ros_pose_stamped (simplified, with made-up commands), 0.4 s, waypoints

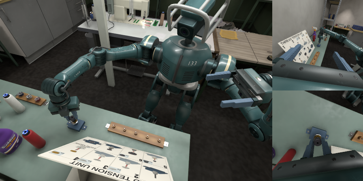R 601 -357 925, 0 0 -100, -66 75 0, 25. L 398 159 1199, 45 -87 -21, -89 -44 -7, 110. Base. Camera 776 65 1509, -60 -30 -74, -46 89 2
right_pose: {position: {x: 0.6006, y: -0.3574, z: 0.9255}, orientation: {x: -0.351, y: 0.936, z: 0.002, w: 0.001}}
right_gripper: {position: 0.0251}
left_pose: {position: {x: 0.3983, y: 0.1591, z: 1.1994}, orientation: {x: 0.646, y: -0.430, z: 0.550, w: 0.308}}
left_gripper: {position: 0.1100}
base: {forward: 0.0000, left: 0.0000, turn_left: 0.000}

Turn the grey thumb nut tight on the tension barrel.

right_pose: {position: {x: 0.5991, y: -0.3577, z: 0.9275}, orientation: {x: -0.343, y: 0.939, z: 0.004, w: 0.000}}
right_gripper: {position: 0.0358}
left_pose: {position: {x: 0.3977, y: 0.1593, z: 1.1995}, orientation: {x: 0.646, y: -0.430, z: 0.550, w: 0.308}}
base: {forward: -0.0001, left: 0.0000, turn_left: 0.000}
